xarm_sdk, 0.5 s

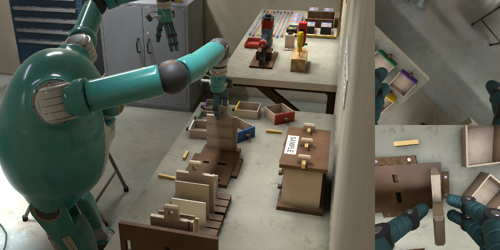R 520 30 158, 3 5 -100, 35 93 6, 24, tips 0 -21 145, 12 20 147, -12 20 147. L 352 465 285, 1 0 -100, -41 91 0, 126, tips 0 75 145, 12 -74 147, -12 -74 147. Base. Camera 312 -1540 885, 5 90 -44, 100 -7 -2
right.set_servo_cartesian([519.6, 29.8, 157.6, 176.8, 0.6, 159.4])
right.set_gripper_position(162)
right.move_thumb(0.0, -20.9, 145.2)
right.move_index(11.5, 20.0, 146.9)
right.move_middle(-11.5, 20.4, 147.1)
left.set_servo_cartesian([352.1, 465.2, 284.6, -179.8, 0.2, -155.9])
left.set_gripper_position(850)
left.move_thumb(0.0, 75.1, 145.4)
left.move_index(11.5, -74.0, 146.6)
left.move_middle(-11.5, -74.0, 146.6)
base.move(0.0, 0.0, 0.0)

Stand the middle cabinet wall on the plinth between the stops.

right.set_servo_cartesian([502.5, -17.8, 218.1, 176.7, 0.7, 159.4])
right.set_gripper_position(128)
right.move_thumb(0.0, -17.9, 145.2)
right.move_index(11.5, 17.0, 146.4)
right.move_middle(-11.5, 16.9, 146.5)
left.set_servo_cartesian([351.9, 465.3, 284.5, -179.8, 0.2, -155.9])
base.move(0.0, 0.1, 0.0)
